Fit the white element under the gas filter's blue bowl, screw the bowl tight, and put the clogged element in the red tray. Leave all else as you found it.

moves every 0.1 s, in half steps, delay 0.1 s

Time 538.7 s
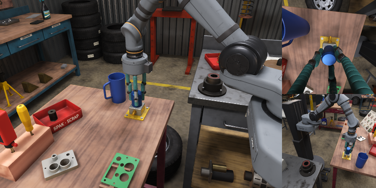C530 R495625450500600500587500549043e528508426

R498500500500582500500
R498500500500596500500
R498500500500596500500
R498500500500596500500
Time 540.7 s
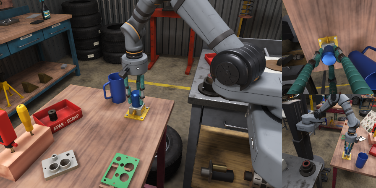C530 R495625450500600499401500489044e524510419

hold
hold
hold
hold
R500500498502526500500
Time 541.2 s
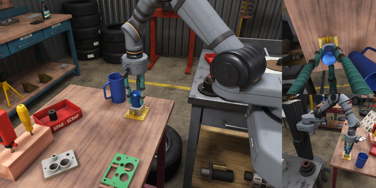C530 R495625450500600500404500473043e524510419

R500500498502552500500
R500500500502560500500
R500500500500558500500
R500500500498546500500
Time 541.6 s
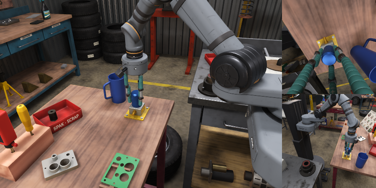C530 R495625450500600501400500504044e524511418

R500500500500520500500
hold
hold
R500500500500504500517
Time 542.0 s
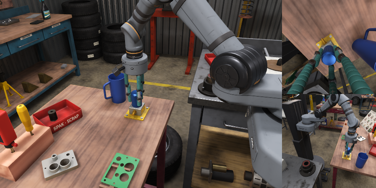C530 R495625450500600500402500518043e524511418

hold
hold
hold
hold
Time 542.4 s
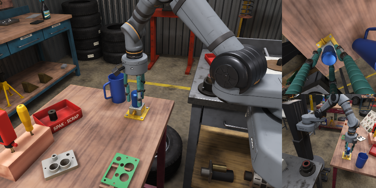C530 R495625450500600500402500519061e524511418

hold
R500498500500498500514
R500490500500496500500
R500480500500492500500
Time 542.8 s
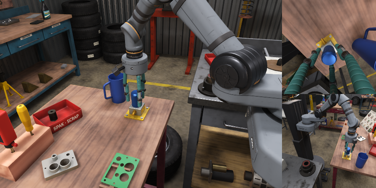C530 R495624450500600500402500518067e524511418

R500460500500486500500
R500440500502480500500
R502428496504476502500
R506428492506474504500
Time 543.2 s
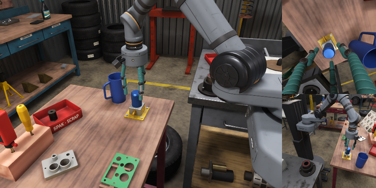C530 R495612450499600502400499504075e528504413

R514438486512476510500e545446456
R517452481520480513500
R521462477525484517500
R519468475523486517500
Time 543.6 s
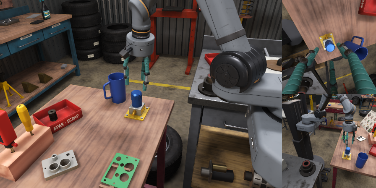C530 R498600446488598515401490487075e539492400

R517474479521488515500
R515480483518492511500
R512486490512494508500
R506492492506496504500
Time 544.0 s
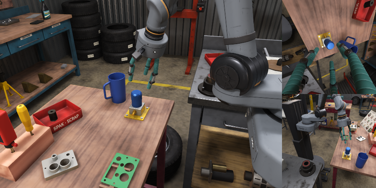C530 R501596443477594527404483478075e547488391

R504496498502498502500
hold
hold
hold
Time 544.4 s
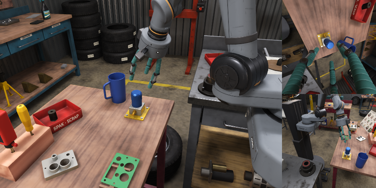C530 R502595442475593528405481476075e549486388

hold
hold
hold
hold
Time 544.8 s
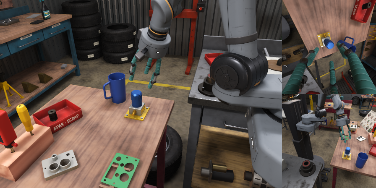C530 R502595442475593528405482476075e549486388

hold
hold
hold
hold
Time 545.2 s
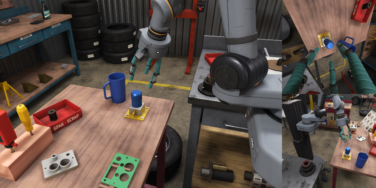C530 R502595442475593528405482476075e549486388

done
